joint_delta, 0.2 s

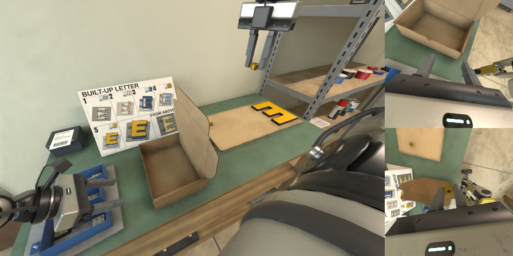R joints 13 128 1 100 -51 98 87, 310 -433 423, 0 0 -100, -98 -19 0, 24. L joints 53 40 -69 109 -91 51 -36, 394 -10 138, 0 -77 -64, -100 0 0, 64. Torso joints 463. Base. Head -39 39. Camera 106 -54 527, 60 -49 -63, -63 -77 0

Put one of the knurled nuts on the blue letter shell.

R499500501500500500500476 L500500500500501500499500 B500500512
